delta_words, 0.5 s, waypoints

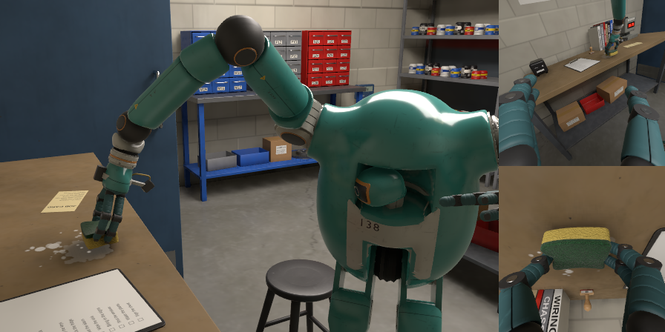R -328 403 932, -34 92 -18, 45 0 -89, 75, tips 0 -51 145, 12 42 147, -12 41 147. L 341 259 684, -99 13 0, 3 29 96, 126, tips 0 75 145, 12 -74 147, -12 -74 147. Camera 446, 0 27 96, 100 1 0

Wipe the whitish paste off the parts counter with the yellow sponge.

R left 101 up 13 away 57 tipnear 1 tipleft 2 close 15t500505500i500497500m500496500 L right 0
